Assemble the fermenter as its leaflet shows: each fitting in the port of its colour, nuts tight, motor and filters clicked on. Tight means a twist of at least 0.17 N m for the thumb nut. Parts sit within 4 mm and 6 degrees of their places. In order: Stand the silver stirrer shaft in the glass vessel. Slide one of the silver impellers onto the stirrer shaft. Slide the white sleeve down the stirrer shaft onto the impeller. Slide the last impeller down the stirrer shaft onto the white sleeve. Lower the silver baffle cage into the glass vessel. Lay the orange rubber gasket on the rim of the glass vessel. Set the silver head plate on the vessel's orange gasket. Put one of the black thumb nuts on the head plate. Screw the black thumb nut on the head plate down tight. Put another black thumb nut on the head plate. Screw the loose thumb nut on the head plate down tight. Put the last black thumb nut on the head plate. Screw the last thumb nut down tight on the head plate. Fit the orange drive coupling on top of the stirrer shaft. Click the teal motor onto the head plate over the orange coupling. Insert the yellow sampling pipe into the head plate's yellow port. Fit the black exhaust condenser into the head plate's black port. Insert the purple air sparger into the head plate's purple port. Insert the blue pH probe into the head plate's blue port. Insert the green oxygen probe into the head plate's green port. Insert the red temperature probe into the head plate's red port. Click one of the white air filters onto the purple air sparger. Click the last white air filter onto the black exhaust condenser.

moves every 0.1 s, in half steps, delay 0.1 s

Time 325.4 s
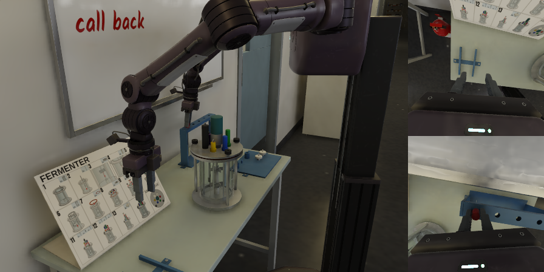C520 R475623627487599503524500597017e543506633 L455615453500600500544500590044e511502426

hold
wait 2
R503472500
R503446500e504470507
R503426500e509460511
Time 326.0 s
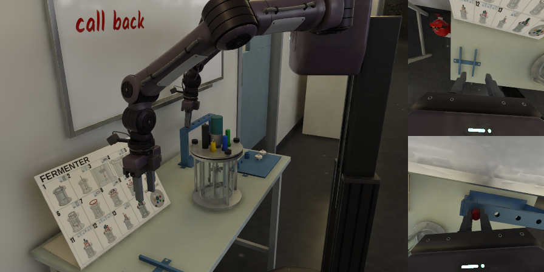C520 R476621627487599503524500597016e544505633 L455615453500600500544500590044e511502426

R504416499e510456512
R504404499
R502396499
R502394499500498500500
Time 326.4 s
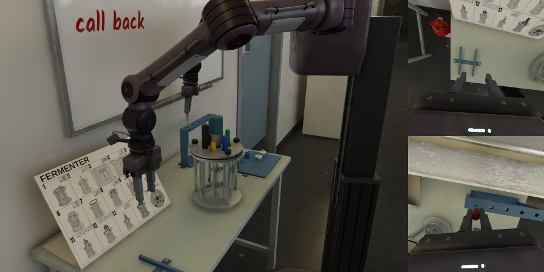C520 R476603627486599503524500597016e549495637 L455615453500600500544500590044e511502426

R501400492500496500500
R492424465500484500500
R484454435500470497500
R484474419502464499500
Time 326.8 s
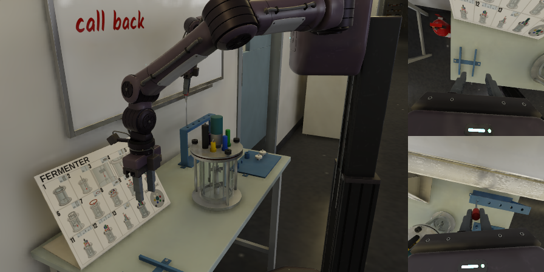C520 R475582623486599502518500598016e553486639 L455615453500600500544500590044e511502426

R489482415500464500500e465484472
R500488416498464501500e470484473
R507488418498464501500
R515488419500464500500
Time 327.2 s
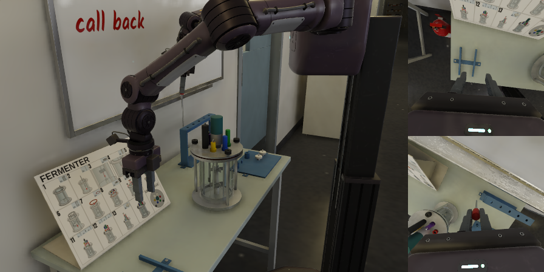C520 R472578605486599499490500600016e546483634 L455615453500600500544500590044e511502426

R521488419500464500500
R528490421500464500500
R535490423500464500500
R542490425499464498500
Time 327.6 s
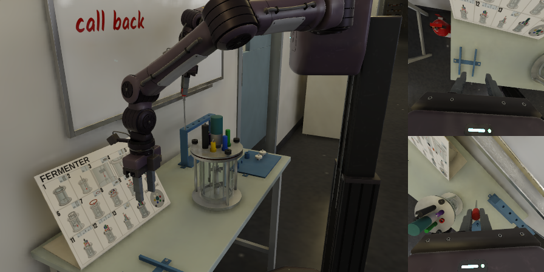C520 R476576587487599495463500593016e543481630 L455615453500600500544500590044e511502426

R549490427499466498500
R555490432500464500500
R562490437500464500500
R569490442499464498500e494486490
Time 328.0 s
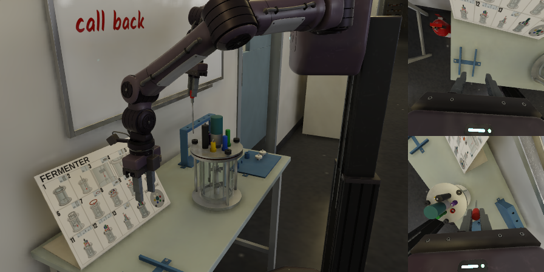C520 R486574571489599492439500579016e541479628 L455615452500600500544500590044e511502426

R573490446499464498500e496488493
R576492454500466500500e498490494
R574496461500468500500e498492494
R560500472500474500500
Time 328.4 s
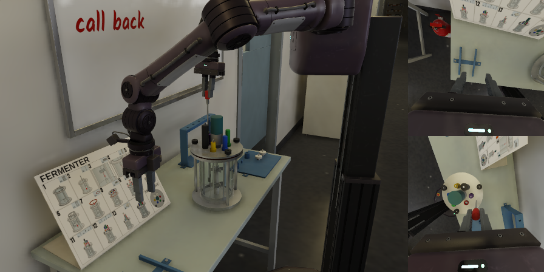C520 R501572559492599490420500560016e541476627 L455615452500600500544500590044e511502426

R544504484499484498500
R523504493499492498500
hold
R504500502
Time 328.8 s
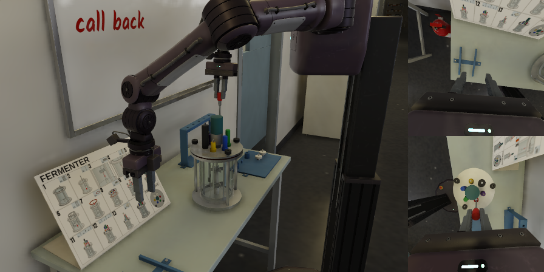C520 R511572554494599488412500548016e540476626 L455615452500600500544500590044e511502426

hold
R503498500
hold
hold
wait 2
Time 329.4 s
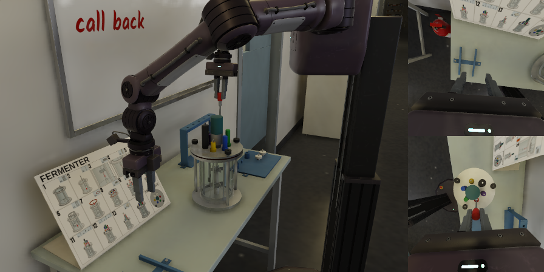C520 R511573554494599488412500548016e540476626 L455615452500600500544500590044e511502426

hold
R503508500
R503520500
R503528500
R503534500
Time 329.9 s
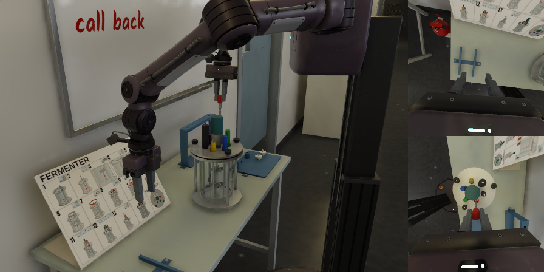C520 R511576554494599488412500548016e539477626 L455615452500600500544500590044e511502426

R503548500
R503560500
R503564503
R503564503
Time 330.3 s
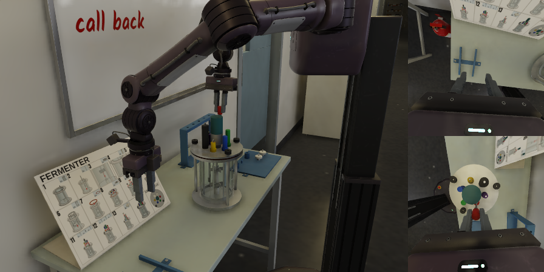C520 R511587554494599488412500548016e536483624 L455615452500600500544500590044e511502426

R503562500e484532487
R504562502e484532485
R504562502
R503562500
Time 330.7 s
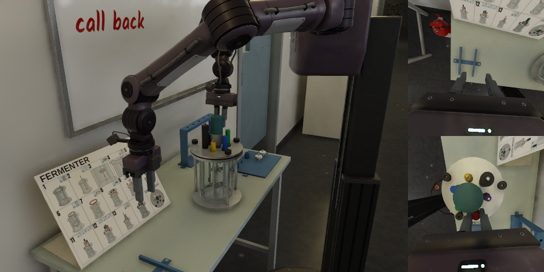C520 R511602554494599489412500548016e533491622 L455615452500600500544500590044e511502426

R501552502
R503538503
R504520502498500501500
hold
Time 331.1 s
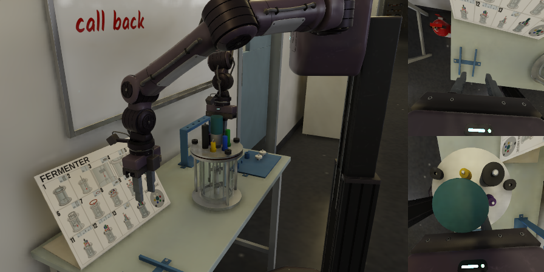C520 R511613554494599488412500548016e531498620 L455615452500600500544500590044e511502426

hold
R503500500500500500510
hold
hold
hold
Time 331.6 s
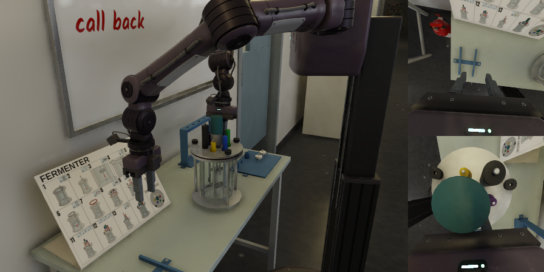C520 R511613554493599488412500548022e531498620 L455615452500600500544500590044e511502426

R501498502
hold
hold
R503466500
R504438505
